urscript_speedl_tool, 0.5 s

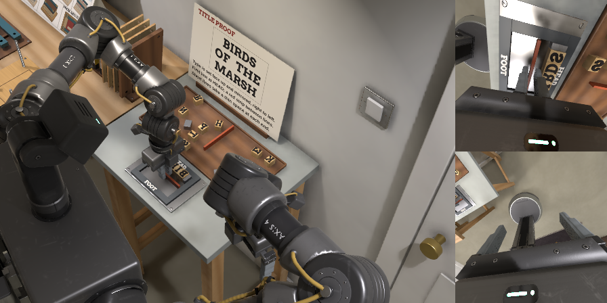R 54 1088 613, 0 100 0, 51 0 -86, 110. L -153 1468 1070, -1 100 0, 72 0 69, 13. Camera 2347, 1 79 62, 100 -1 0

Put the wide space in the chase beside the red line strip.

speedl(in_tool([0.000, 0.000, 0.000, 0.00, 0.00, 0.00]), a=5) # right
rq_move(0) # right
speedl(in_tool([0.003, 0.004, -0.044, 0.00, 0.00, 0.02]), a=5) # left
rq_move(225) # left
